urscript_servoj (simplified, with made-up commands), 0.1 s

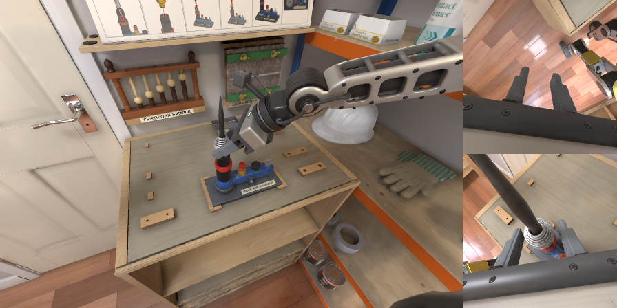R joints 115 51 -122 122 -89 28 10, 439 -72 188, 34 62 -71, 87 -49 -1, 54. L joints 125 79 -105 128 107 -101 4, 311 309 239, 0 0 -100, -71 -70 0, 35. Torso joints 473. Base. Head -13 44. Camera 120 -19 470, 70 -16 -69, -23 -97 0
right: servoj([2.0073, 0.8879, -2.1236, 2.1277, -1.5599, 0.4814, 0.1725])
right: rq_move(130)
left: servoj([2.1839, 1.3868, -1.8329, 2.2371, 1.8686, -1.7662, 0.0751])
left: rq_move(174)
set_torso([0.473])
set_base([0.000, 0.000, 0.0000])
set_head([-0.2289, 0.7680])

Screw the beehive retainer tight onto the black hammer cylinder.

right: servoj([1.9036, 0.9024, -2.0118, 2.0103, -1.1611, 0.5780, -0.3998])
left: servoj([2.1845, 1.3857, -1.8325, 2.2363, 1.8693, -1.7668, 0.0754])
set_base([0.000, 0.000, 0.0003])
